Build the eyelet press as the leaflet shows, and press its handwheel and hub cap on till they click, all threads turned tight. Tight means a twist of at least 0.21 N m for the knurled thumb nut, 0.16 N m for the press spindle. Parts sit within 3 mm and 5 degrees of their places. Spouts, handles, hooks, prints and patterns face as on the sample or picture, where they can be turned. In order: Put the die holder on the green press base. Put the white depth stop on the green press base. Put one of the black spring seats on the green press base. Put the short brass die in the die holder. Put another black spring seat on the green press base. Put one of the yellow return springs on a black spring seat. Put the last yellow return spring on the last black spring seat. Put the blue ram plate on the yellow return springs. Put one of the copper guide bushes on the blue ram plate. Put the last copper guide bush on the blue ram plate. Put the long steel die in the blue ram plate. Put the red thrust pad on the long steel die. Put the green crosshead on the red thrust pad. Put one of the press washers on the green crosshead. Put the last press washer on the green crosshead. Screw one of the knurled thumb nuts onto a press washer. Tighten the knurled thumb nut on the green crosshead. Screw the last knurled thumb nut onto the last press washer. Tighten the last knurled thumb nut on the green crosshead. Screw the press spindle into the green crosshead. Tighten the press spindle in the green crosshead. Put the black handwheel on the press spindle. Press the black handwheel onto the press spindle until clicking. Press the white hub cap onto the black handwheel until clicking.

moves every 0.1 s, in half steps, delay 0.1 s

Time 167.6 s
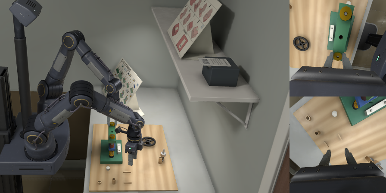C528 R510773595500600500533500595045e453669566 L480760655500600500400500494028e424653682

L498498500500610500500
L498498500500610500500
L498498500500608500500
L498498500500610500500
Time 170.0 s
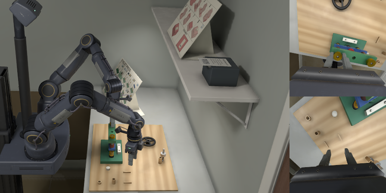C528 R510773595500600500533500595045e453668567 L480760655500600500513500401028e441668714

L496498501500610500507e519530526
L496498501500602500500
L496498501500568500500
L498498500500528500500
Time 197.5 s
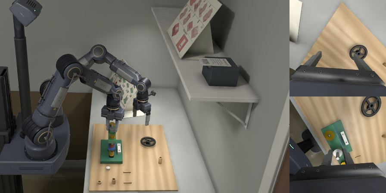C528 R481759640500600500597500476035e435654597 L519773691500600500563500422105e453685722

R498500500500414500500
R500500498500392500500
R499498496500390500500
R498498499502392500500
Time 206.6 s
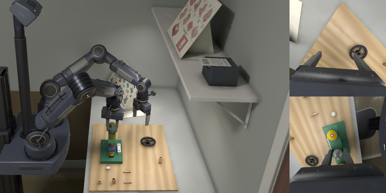C528 R481760640500600500400500500035e452665577 L519773691500600500563500422105e453685722

R498498500500386500500
R498498499500388500500
R498500499500386500500e524528480
R498500499500388500500
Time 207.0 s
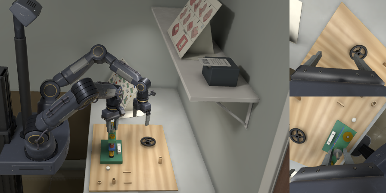C528 R481759640500600500438500422035e457671572 L519773691500600500563500422105e453685722

R498500500502388500500
R498498500502390500500
R498498499500386500500
R498500499500388500465e525536483
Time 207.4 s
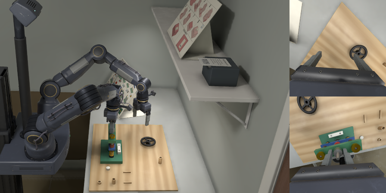C528 R481760640500600500502500400035e460675569 L519773691500600500563500422105e453685722

R500500498500386500500
R500500498500392500500
R498498500500432498500
R496498501500472500500
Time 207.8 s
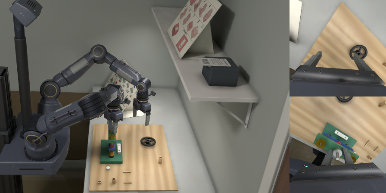C528 R481760640499600500577500436029e465682566 L519773691500600500563500422105e453685722

hold
hold
hold
hold
R498498499500546498500
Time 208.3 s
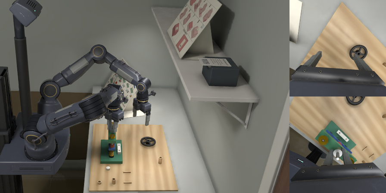C528 R481760640499600500580500440028e465682566 L519773691500600500563500422105e453685722

R498498499500592498500
R498500500500612500500e485474512
R498500500500614500500
R498500500500618498500
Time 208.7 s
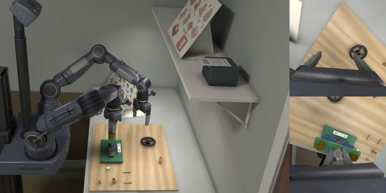C528 R481760640499600500541500409028e462678568 L519773691500600500563500422105e453685722

R498500500500616500500
R498498499500616500500 L498498500
R498500499500618500500e484478517
R498500500500618500500
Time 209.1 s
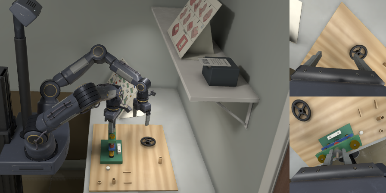C528 R481760640500600500462500408028e458671571 L519773691500600500563500422105e453685722

R498500500500616500500
R498500500500616500500
R498500499500614500500
R498500499500616500500
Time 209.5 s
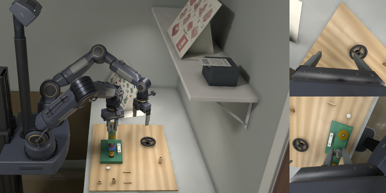C528 R481760640500600500406500465028e453667575 L519773691500600500563500422105e453685722

R498500499500616500500
R498500500500616500500
R498500500500616500500e488488519
R498500500500616500500
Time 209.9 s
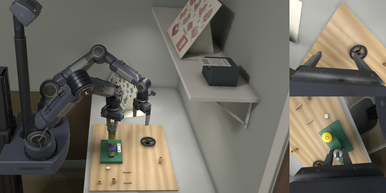C528 R481760640500600500416500554028e448661581 L519773691500600500563500422105e453685722

R498500499500614500500
R498500499500616500500
R498500499500616500500
R498500499500614500500
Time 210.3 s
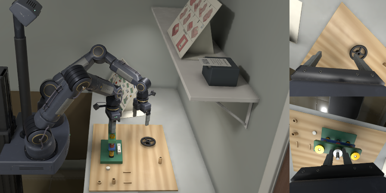C528 R481760640500600500472500596028e445659584 L519773692500600500563500422105e453685722

R498500499500618500500
R498500499500618500500
R498500499500614500500
R498500499500614500500
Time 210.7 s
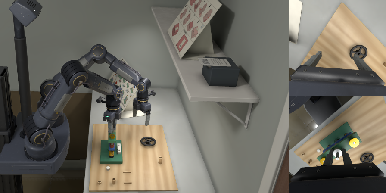C528 R481760640500600499559500581028e440656591 L519773692500600500563500422105e453685722

R498500499500616500500e486494520
R498500499500614500500
R498500499500616500510
R498500499500614500507
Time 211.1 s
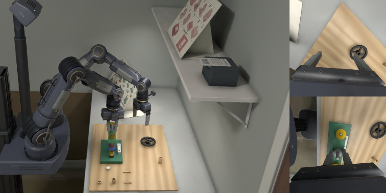C528 R481760640500600500598500521028e438655594 L519773692500600500563500422105e453685722

R498500499500608500500
R498500499500572500500
R500498500
hold
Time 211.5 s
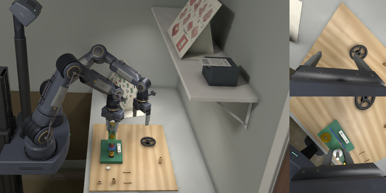C528 R481760640499600500589501454035e434654599 L519773692500600500563500422105e453685722

hold
R498498499500500498500
hold
hold
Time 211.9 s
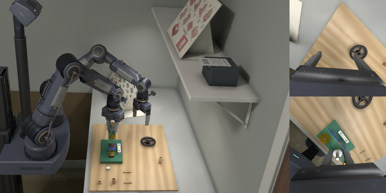C528 R481760640500600500588500452035e434654599 L519773691500600500563500422105e453685722

hold
R498500499500458500500
R498500499500416500500
R498500499500394500500
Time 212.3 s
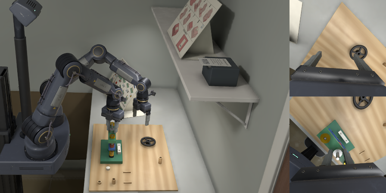C528 R481760640500600500592500461035e434654599 L519773692500600500563500422105e453685722

R498498499500390500500
R498498499500392502500
R500498498500394502500e526512471
R500500500500392500500
